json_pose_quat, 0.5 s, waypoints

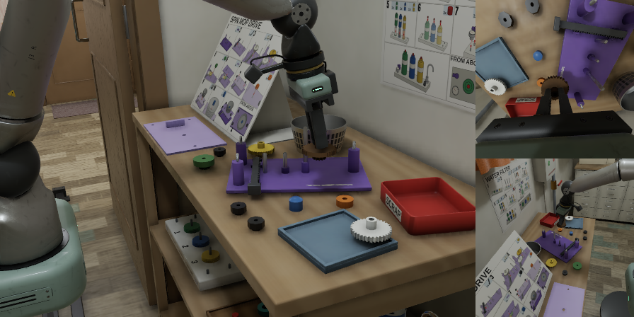R 562 -167 912, 19 -4 -98, 21 98 1, 14. Base. Camera 128 -935 1214, 32 88 -35, 93 -36 -5
{"arm": {"position": [0.562, -0.167, 0.912], "rotation": [0.099, 0.107, 0.989, -0.008], "gripper": 0.014}, "base": [0.000, 0.000, 0.000]}

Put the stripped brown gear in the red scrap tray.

{"arm": {"position": [0.663, -0.285, 0.887], "rotation": [0.098, 0.204, 0.974, -0.020], "gripper": 0.000}}
